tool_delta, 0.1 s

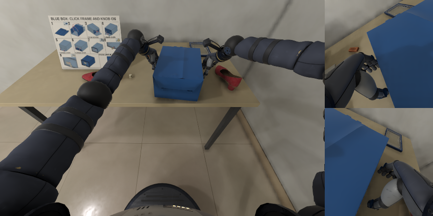R 235 391 603, -24 97 4, 15 0 99, 79, tips 14 0 124, 21 93 126, 4 94 126, -13 94 122, -28 95 107. L -37 392 652, 24 97 -4, -15 0 -99, 60, tips 15 -10 124, 21 -84 125, 4 -85 125, -13 -85 122, -27 -87 109. Base. Head 0 50. Camera 458, 0 77 64, 100 0 0

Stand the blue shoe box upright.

R500499499500500500499t501500500i500499500m500500500r500500500l500500500 L500501499501500500499t500500500i500500500m500500500r500500500l500501500 B500500500 E501500
